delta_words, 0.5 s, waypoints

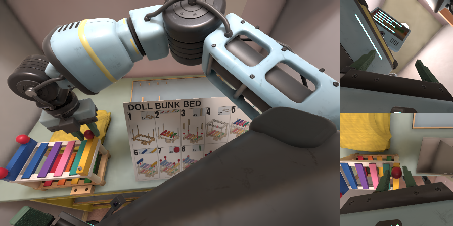R -255 370 224, 0 100 0, 95 0 32, 35. L -145 244 -10, 17 -98 10, -93 -13 35, 110. Base. Head -30 50. Camera 550, 0 76 64, 100 0 0

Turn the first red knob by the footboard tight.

R right 0 ccw 66 L right 0 B500500500
